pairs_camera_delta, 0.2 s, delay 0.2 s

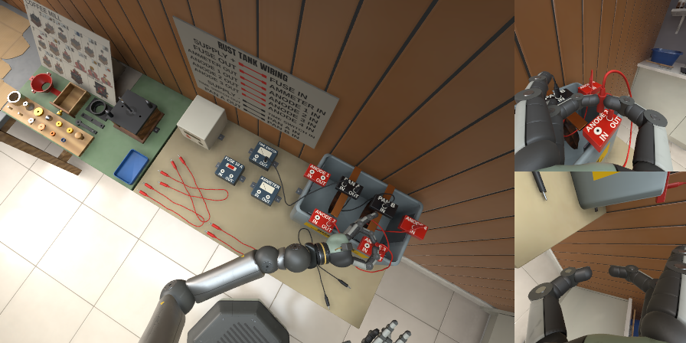R 393 500 977, 56 -60 57, 28 -51 -81, 22, tips 0 -21 129, 23 101 131, 0 19 131, -23 100 131. L 337 203 864, 99 -15 9, 17 95 -27, 4, tips 0 14 129, 23 -78 145, 0 -8 131, -23 -77 145. Base. Camera 1969, -1 -27 -96

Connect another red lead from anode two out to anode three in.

R: position x=+0 y=+0 z=+0 grip=+1 thumb thumb_x=+0 thumb_y=+0 thumb_z=+0 index index_x=+0 index_y=+2 index_z=-2 middle middle_x=+0 middle_y=+0 middle_z=+0 ring ring_x=+0 ring_y=+3 ring_z=-3 | L: position x=-4 y=+10 z=+31 rotation rx=-0.5 ry=+0.9 rz=-0.2 grip=-4 thumb thumb_x=+0 thumb_y=-10 thumb_z=-6 index index_x=+0 index_y=+0 index_z=+0 middle middle_x=+0 middle_y=+16 middle_z=-10 ring ring_x=+0 ring_y=-1 ring_z=+0 | base forward=+0 left=+0 turn_left=+0.0
